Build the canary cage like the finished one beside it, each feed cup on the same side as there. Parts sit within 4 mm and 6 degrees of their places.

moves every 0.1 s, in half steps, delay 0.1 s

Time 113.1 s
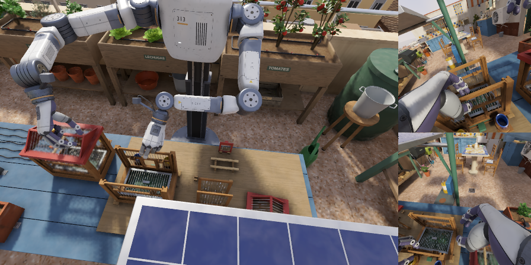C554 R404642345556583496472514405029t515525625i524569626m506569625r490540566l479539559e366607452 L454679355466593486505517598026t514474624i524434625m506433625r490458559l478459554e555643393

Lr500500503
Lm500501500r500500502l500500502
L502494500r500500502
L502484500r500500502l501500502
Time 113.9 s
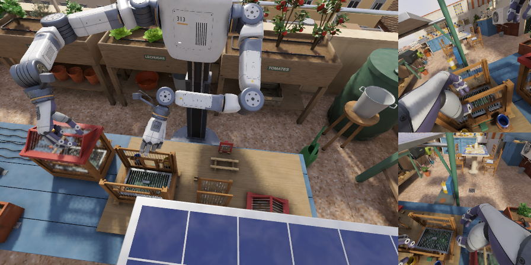C554 R404642345556583496472514405029t515525625i524569626m506569625r490540566l479539559e366607452 L456671357467593486505516599026t515474624i524433625m506433625r490460566l479461559e557641391

L551500555502500492500e538500501
L563518567502500488500
L571528565502500486500
L577536558504500486500
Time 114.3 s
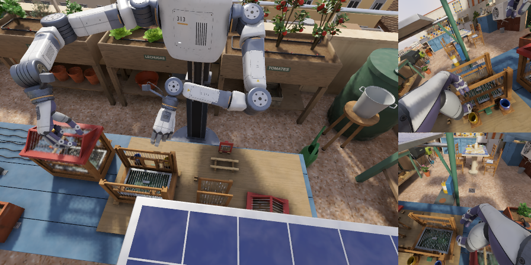C554 R404642345556583496472514405029t515525625i524569626m506569625r490540566l479539559e366607452 L468674370474596487506515599026t515474624i524433625m506432626r490460566l479461559e565642393

L579542542504500484500
L583548526504500484500e564502515
L586552512504500482500e568496515
L590554502504500482500e570494517
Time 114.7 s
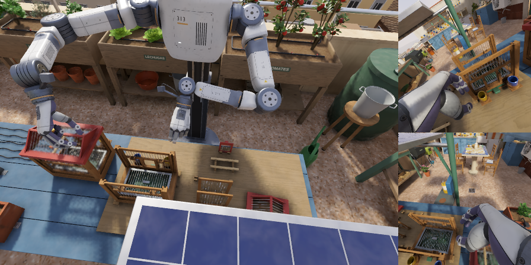C554 R404642345556583496472514405029t515525625i524569626m506569625r490540566l479539559e366606452 L486683376484598490508511599026t515474624i524433625m506432626r490460566l479461559e578643396

L588556496504500480500e568494519
L592560494504500480500e566492521
L590558494504500482500e564490523
L590558494504500482500e561490525
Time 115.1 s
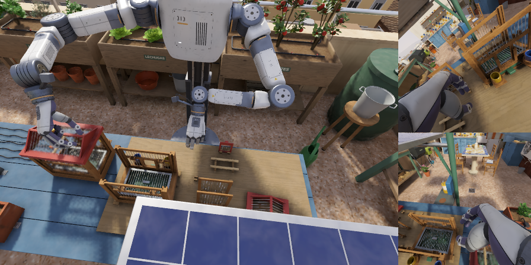C554 R404642345556583496472514405029t515525625i524569626m506569625r490540566l479539559e366607452 L504695375497600493509507599026t515474624i524433625m506432626r490460566l479461559e592642401

L590556494502500482500e555490527
L590558492502500480500e551490527
L590558494504500480500e547490527
L590558494504500482500e543488525
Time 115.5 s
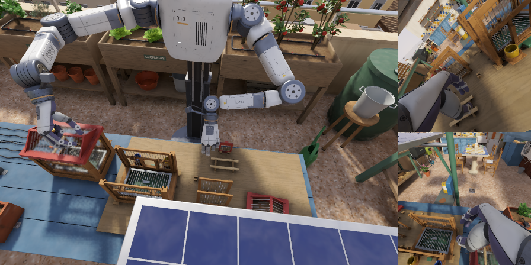C554 R404642345556583496472514405029t515525625i524569626m506569625r490540566l479539559e366606452 L523706374511599495510504599026t515474624i524433625m506432626r490460566l479461559e602640406

L584554494502500484500
L574548494502500484500
L558538495502500488500
L538524497502500492500
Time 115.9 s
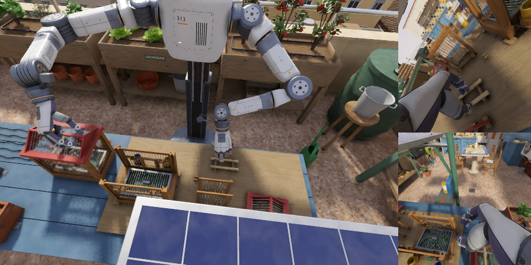C554 R404642345556583496472514405029t515525625i524569626m506569625r490540566l479539559e366607452 L539716373521598497510500599026t515474624i524433625m506432626r490460566l479461559e609639411

L522512498
L506504500
hold
hold
hold
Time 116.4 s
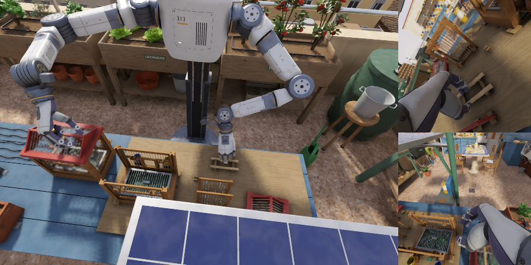C554 R404642345556583496472514405029t515525625i524569626m506569625r490540566l479539559e366607452 L542718373522597498510500599026t515474624i524433625m506432626r490460566l479461559e610638412

hold
L502512500500500498500
L504526500
L506534500
L506534500t500496501i500504501m500505500e492508500
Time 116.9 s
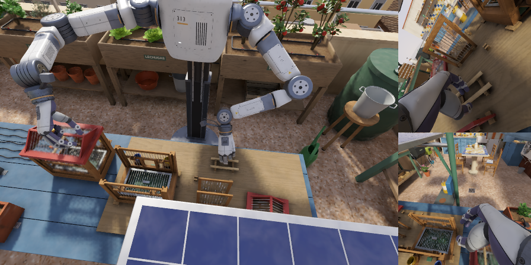C554 R404642345556583496472514405029t515525625i524569626m506569625r490540566l479539559e366607452 L542722373523597498510499599026t515474624i524433625m506432626r490460566l479461559e609640412

L504528498
L502518498t500496500i500505500m500506500
Lt500495500i500507500m500506500
Lt500495500i500507500m500506500
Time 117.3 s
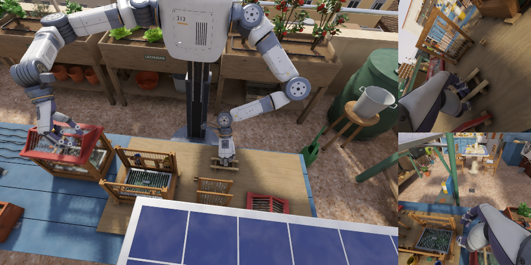C554 R404642345556583496472514405029t515525625i524569626m506569625r490540566l479539559e366606452 L543726373523597498510500599015t515469625i524439626m506439626r490460566l479461559e608641412

Lt500495500i500507500m500506500
L500500500t500495500i500507500m500506500
Lt501496499i499504499m500502499
L500502502t501490497i498506497m499504497r500500498l500500499
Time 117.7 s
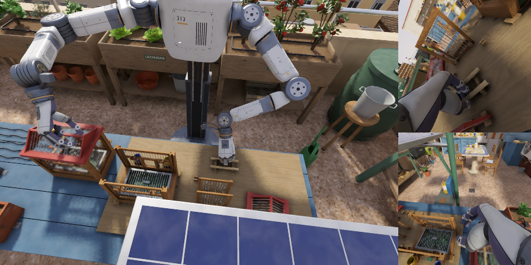C554 R404642345556583496472514405029t515525625i524569626m506569625r490540566l479539559e366606452 L543726373523597498510500599008t515467625i524444627m507443627r490460566l479461559e608641412

Lt502485495i498508496m499506496r500500497l500500497
Lt502484494r500500497
Lt502486495i498508496r500500497l501499498
Lm500507497r500500497l501499498
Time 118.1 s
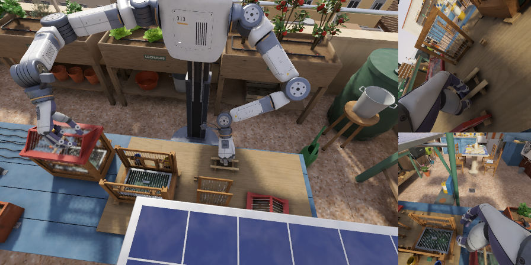C554 R404642345556583496472514405029t515525625i524569626m506569625r490540566l479539559e366606452 L543726373523597498510500599007t515465624i524444626m506443625r490460562l479460556e608641412

Ll501499498
Lr500500497l500500498
hold
L500498500r500499497l500500498
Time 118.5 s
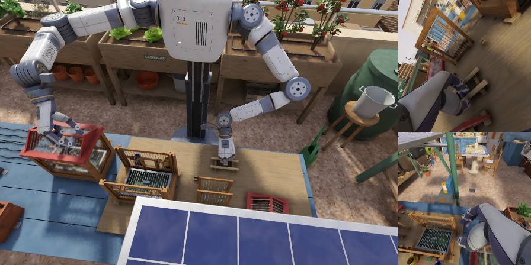C554 R404642345556583496472514405029t515525625i524569626m506569625r490540566l479539559e366606452 L543726373523597498510500599007t515465624i523444626m507443625r490460559l479460554e608641412

L500488500
L498476500
L490456498500502500500r500499499l500499499
L478440496500506500500
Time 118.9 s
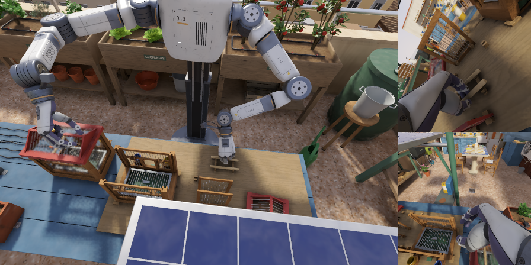C554 R404642345556583496472514405029t515525625i524569626m506569625r490540566l479539559e366606452 L542722373523597498510500599007t515465624i523444626m507443625r490459557l478459552e609640412

L452432493500514500500
L426436492500522500500r500499499e469484461
L406434490500526500500
L404436490500526500500
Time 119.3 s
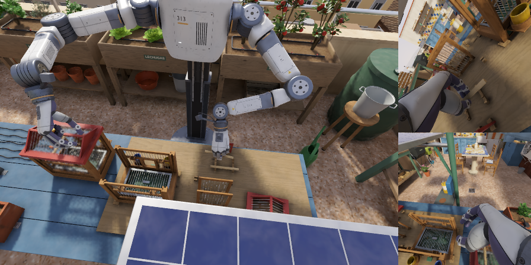C554 R404642346556583496472514405029t515525625i524569626m506569625r490540566l479539559e366607452 L529708371523597495523500597007t515465624i523444626m507443625r490458556l478458551e604636405

L402436490500528500500
L404436490500528500500e443482455
L404434490500528500500e439476453
L404434490500528500500e437472455
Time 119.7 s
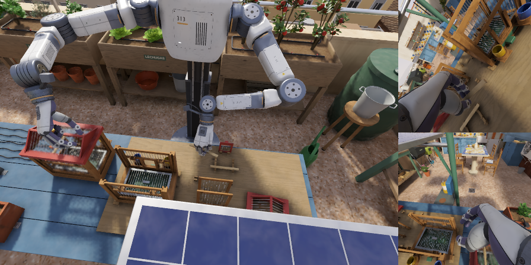C554 R404642346556583496472514405029t515525625i524569626m506569625r490540566l479539559e366606452 L510695369521597490542500591007t515465624i523444626m507443625r490458556l478458551e592633396

L404436490500528500500e437474461
L404434488500528502500e435472465
L404436490502528502500e433470467
L406436490500528502500e431468471
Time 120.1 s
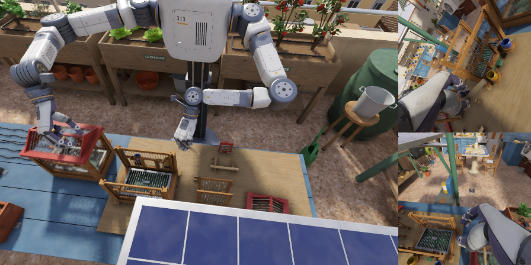C554 R404642345556583496472514405029t515525625i524569626m506569625r490540566l479539559e366607452 L490682367519597487559500581007t515465624i523444626m507443625r490458556l478458551e579628388

L404434490500528500500e429464473
L404436488500528500500e428464477
L404440486500526502500e428464481
L406448480500526502500
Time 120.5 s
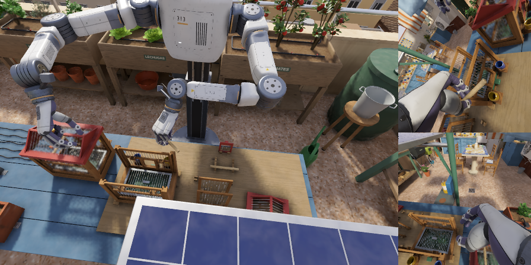C554 R404642346556583496472514405029t515525625i524569626m506569625r490540566l479539559e366607452 L471669364516597483573500568007t515465624i523444626m507443625r490458556l478458551e564620383

L411462468500526502500
L413478456500524500500
L417496442500522500500
L419510430500522502500
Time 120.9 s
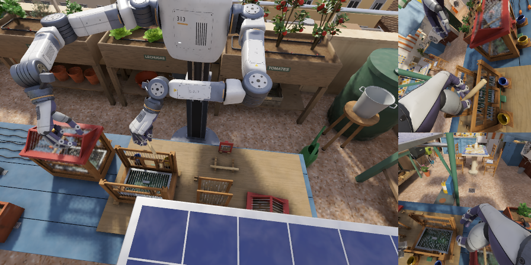C554 R404642346556583496472514405029t515525625i524569626m506569625r490540566l479539559e366607452 L453664356513597481584499555007t515465624i523444626m507443625r490458556l478458551e550616382

L424524424500520502500
L430532427500520502500
L445544441498516502500
L465558459498514502500
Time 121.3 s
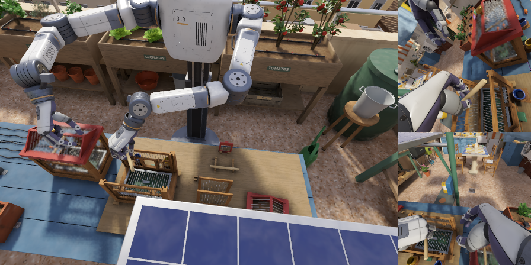C554 R404642345556583496472514405029t515525625i524569626m506569625r490540566l479539559e366607452 L438669342510598480590499543007t515465624i523444626m507443625r490458556l478458551e534618386

L482568478498514502500e470526517
L496568492498516500500
L504552498500524500500
L504536502500534500500
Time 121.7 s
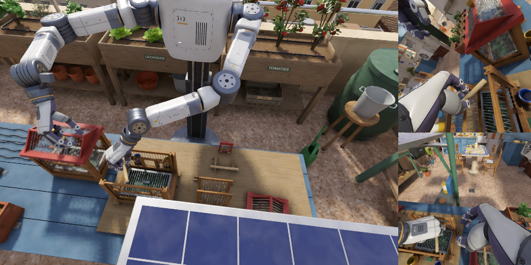C554 R404642345556583496472514405029t515525625i524569626m506569625r490540566l479539559e366606452 L436682339507597479595499531007t515465624i523444626m507443625r490458556l478458551e530623389

L502518498500540502500
L502514500500542500500
L502512500500540500500e490504506
L502512502500536500500e486498504
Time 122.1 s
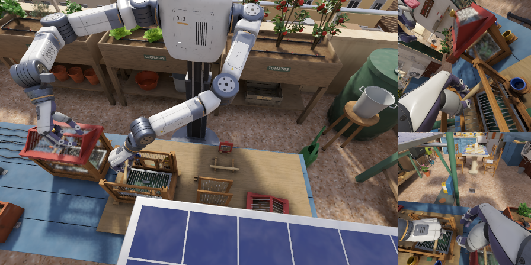C554 R404642345556583496472514405029t515525625i524569626m506569625r490540566l479539559e366606452 L436685339501598478600500503007t515465624i523444626m507443625r490458556l478458551e528626390

L500506500498526500500e488496504
L500504500500516500500t501486496i499507498l500500499
L502502500500508500500
hold
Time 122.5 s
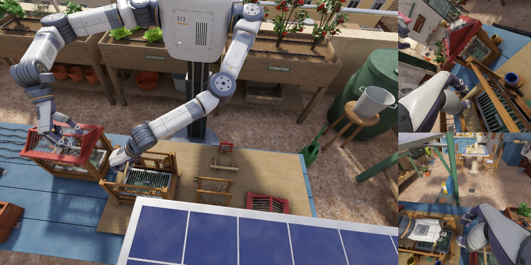C554 R404642345556583496472514405029t515525625i524569626m506569625r490540566l479539559e366607452 L436686339498597478600500490007t515465624i524444626m507443625r490458556l478458551e526625391

L500500500
hold
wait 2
L498502500498500500500
L498506500494500500500
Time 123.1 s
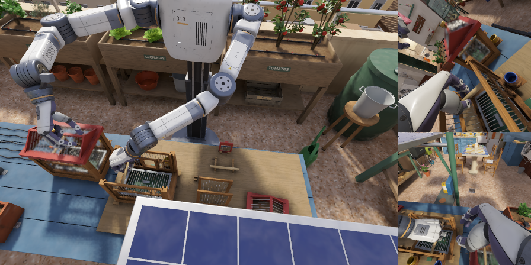C554 R404642345556583496472514405029t515525625i524569626m506569625r490540566l479539559e366607452 L436686339498597477599500490007t515465624i524444626m507443625r490458556l478458551e526625391

L498512500490498500500
L498516500488496502500
L498518500490496502500
L498516500
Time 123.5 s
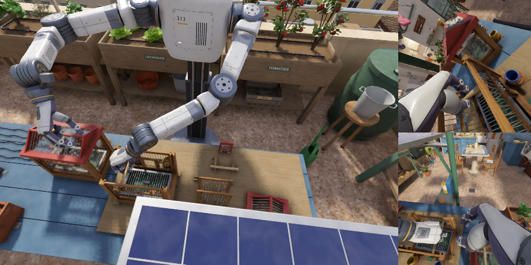C554 R404642345556583496472514405029t515525625i524569626m506569625r490540566l479539559e366607452 L435689338498595470600500492007t515465624i524444626m507443625r490457556l478458551e528627391

L498514500498502500500
L500514500498504500500
L500512500
L500510500500498500500
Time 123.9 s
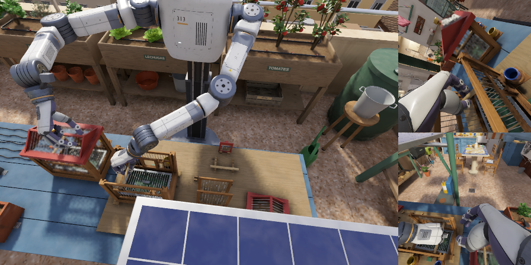C554 R404642345556583496472514405029t515525625i524569626m506569625r490540566l479539559e366607452 L435692338497595469600500490007t515465624i524444626m507443625r490457556l478458551e527629391

hold
hold
hold
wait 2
Lt501493498i499504499m499504499
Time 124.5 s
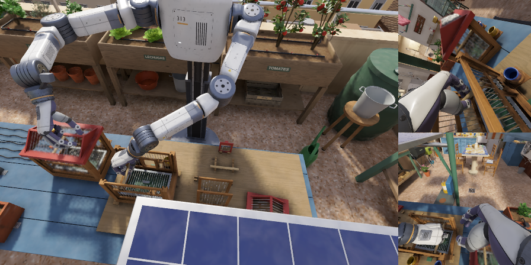C554 R404642345556583496472514405029t515525625i524569626m506569625r490540566l479539559e366607452 L435693339497595469600500492007t514465624i524444626m507443625r490457556l478458551e527629392

Lt500501500i500501500m500501500
Lt500502500i500498500m500498500
Lt500504500i500496500m500496500
Lt500509500i500486500m500489500r500501502l500501501
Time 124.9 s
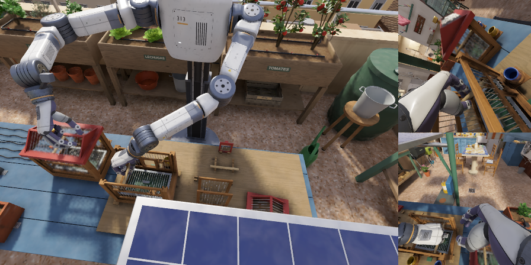C554 R404642346556583496472514405029t515525625i524569626m506569625r490540566l479539559e366607452 L435693339498595469600500492012t514468625i524442626m506441626r490457556l478458551e527629392

Lt501507500i500490500m500491500r500503503l501502505
Lt501503500i500494499m500495500r500502506l501501504
Li500500499r500501504l501502504
Lr500500503l500501504
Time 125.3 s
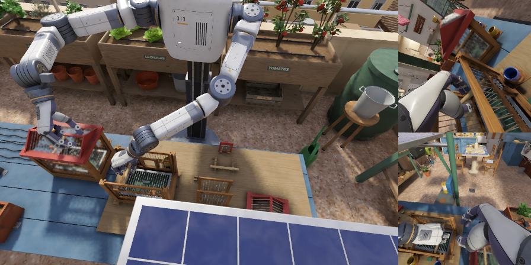C554 R404642345556583496472514405029t515525625i524569626m506569625r490540566l479539559e366607452 L435693338498595469600500492027t515474625i524432625m506432626r490460561l479461555e527629392

Lr500500502l500500504
Lr500500502
Lr500500502
Lr500500502
hold
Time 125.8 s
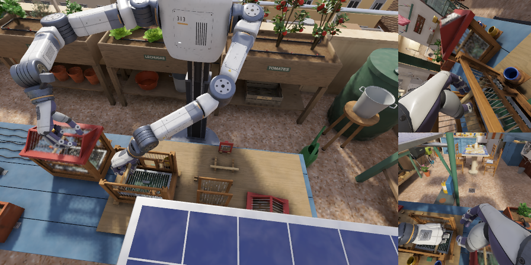C554 R404642345556583496472514405029t515525625i524569626m506569625r490540566l479539559e366607452 L435693338498595469600500492026t515474625i524433625m506432626r490460565l478461559e527629392

L500492500r500500501
L500478500
L502458498
L502438500e518462478
L504420500e524454477
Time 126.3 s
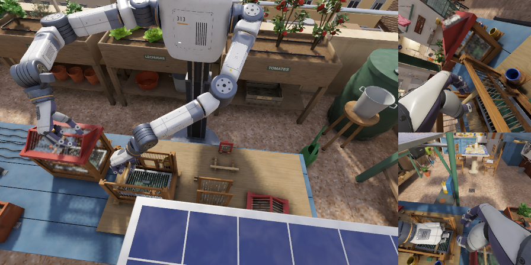C554 R404642345556583496472514405029t515525625i524569626m506569625r490540566l479539559e366607452 L435687338498595469600500492026t515474625i524433625m506432626r490460565l478461559e530625389

L508408500500496500500
L526422499502488500500
L552448495504476502500
L582482494504466504500
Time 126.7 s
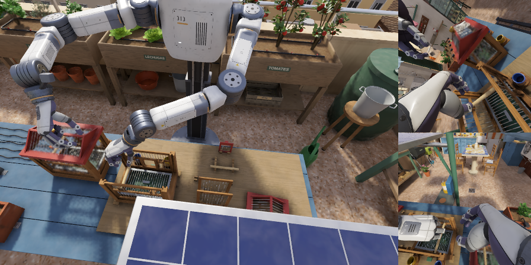C554 R404642346556583496472514405029t515525625i524569626m506569625r490540566l479539559e366606452 L439670338499595469600500497026t515474625i524433625m506432626r490460565l478461559e539617384

L600504492506456504500
L612514490506452504500e606498490
L614516490506450504500e602502498
L610518492506452504500e596508506
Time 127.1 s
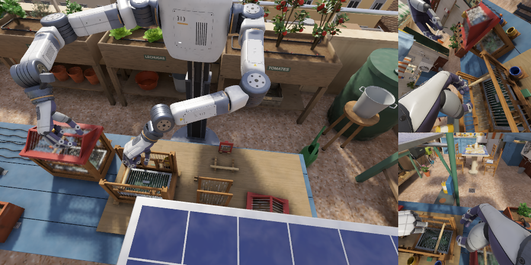C554 R404642345556583496472514405029t515525625i524569626m506569625r490540566l479539559e366607452 L460671337505596473596503527026t515474625i524433625m506432626r490460565l478461559e560616382

L608520496506450504500e588514512
L608526498506452504500e580518516
L604532506506454502500
L598542514506458502500
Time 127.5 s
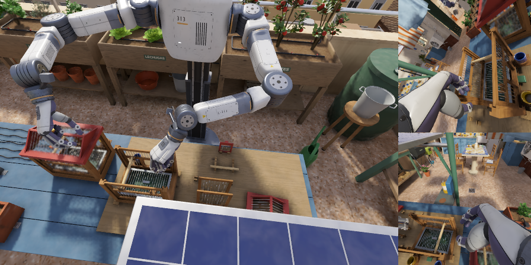C554 R404642346556583496472514405029t515525625i524569626m506569625r490540566l479539559e366607452 L482675337510597479582504558026t515474625i524433625m506432626r490460565l478461559e578620385

L592550524504460502500
L589558532504462502500
L585562538504464502500
L585566540504466502500e557532539
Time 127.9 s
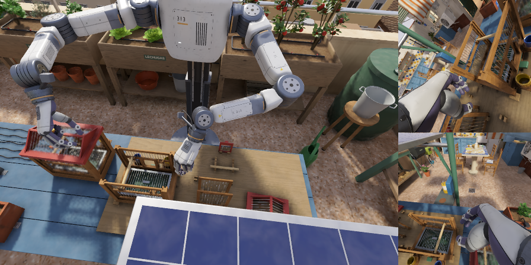C554 R404642345556583496472514405029t515525625i524569626m506569625r490540566l479539559e366607452 L501686342513598485563504578026t515474625i524433625m506432626r490460565l478461559e591628393

L583566540504466502500e553530541
L583566540504466502500e551528543
L583566540504466502500e547530545
L585568540504466502500e547526547
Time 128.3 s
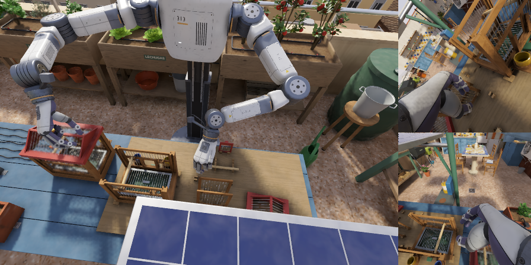C554 R404642345556583496472514405029t515525625i524569626m506569625r490540566l479539559e366607452 L518699351514599491542503591026t515474625i524433625m506432626r490460565l478461559e601634401

L585566540504466504500e543524547
L579562538504468502500
L571556531504470502500
L553542525504478502500
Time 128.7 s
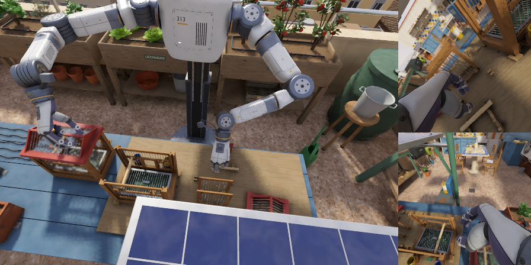C554 R404642346556583496472514405029t515525625i524569626m506569625r490540566l479539559e366607452 L534712359513599496520501598026t515474625i524433625m506432626r490460565l478461559e609638411

L538530517502484500500
L520516508500492500500
hold
hold
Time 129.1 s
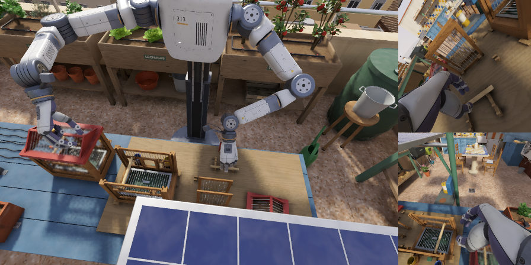C554 R404642345556583496472514405029t515525625i524569626m506569625r490540566l479539559e366607452 L541718362512599499510500599026t515474625i524433625m506432626r490460565l478461559e612639414

hold
L500500500
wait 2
L500512500
L502526500
L502536500500498498500
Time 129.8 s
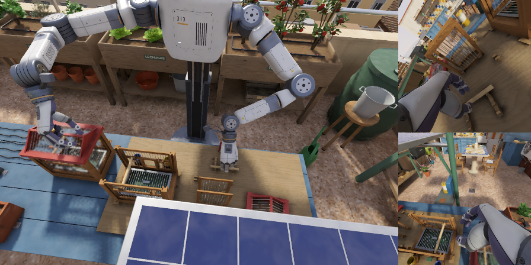C554 R404642346556583496472514405029t515525625i524569626m506569625r490540566l479539559e366607452 L541719362512599499510500599026t515474625i524433625m506432626r490460565l478461559e611640414

L502536500t500494500i500505500m500506500
L502528500
L502518500t500494500i500505500m500506500
Lt500495500i500505500m500506500
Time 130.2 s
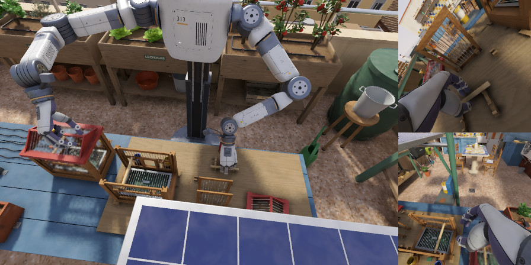C554 R404642345556583496472514405029t515525625i524569626m506569625r490540566l479539559e366607452 L542725362513599499509500600016t515469625i524437625m506438626r490460565l478461559e609643415

L500504502t500495500i500505500m500506500
Lt500495500i500505500m500506500
Lt500500499i500506500m500501499
Lt500494498i499502499m500504498
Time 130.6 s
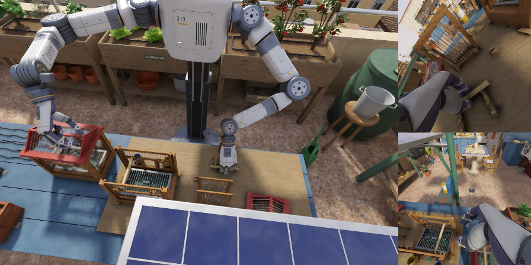C554 R404642345556583496472514405029t515525625i524569626m506569625r490540566l479539559e366607452 L542726362513599499510500600009t515466625i524442626m507442627r490460565l478461559e609643415

L502502500t501488496i498503498m499506497r500499498l501500498
Lt502483495i498505497m499509496r500500497
Li499506498l501500497
Li499507498r500500497
